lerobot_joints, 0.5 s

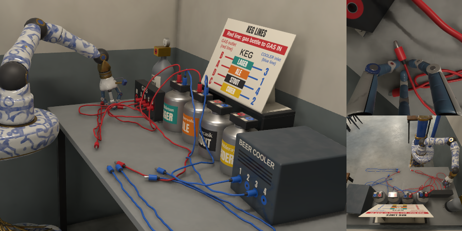R joints -68 64 -57 87 -126 -48 -13, 564 273 777, 24 -7 -97, -95 -22 -22, 20, tips 0 -19 146, 16 9 147, -15 8 146. Torso joints 465. Base. Camera -202 -1684 1478, 46 82 -33, 88 -47 6
{"j1.pos": -67.5, "j2.pos": 64.4, "j3.pos": -56.9, "j4.pos": 86.6, "j5.pos": -125.6, "j6.pos": -48.2, "j7.pos": -13.4, "grip.pos": 14, "thumb_x.pos": 0.0, "thumb_y.pos": -19.0, "thumb_z.pos": 146.3, "index_x.pos": 16.2, "index_y.pos": 9.4, "index_z.pos": 146.7, "middle_x.pos": -14.7, "middle_y.pos": 7.6, "middle_z.pos": 145.5, "t1.pos": 465.5, "forward.pos": 0.0, "left.pos": 0.0, "turn_left.pos": 0.0}

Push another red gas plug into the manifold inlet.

{"j1.pos": -65.6, "j2.pos": 65.0, "j3.pos": -56.1, "j4.pos": 84.6, "j5.pos": -125.6, "j6.pos": -50.4, "j7.pos": -13.2, "grip.pos": 19, "thumb_x.pos": 0.0, "thumb_y.pos": -18.9, "thumb_z.pos": 146.3, "index_x.pos": 15.9, "index_y.pos": 9.4, "index_z.pos": 146.5, "middle_x.pos": -23.3, "middle_y.pos": 14.3, "middle_z.pos": 150.1, "t1.pos": 465.0, "forward.pos": -0.1, "left.pos": 0.0, "turn_left.pos": 0.0}
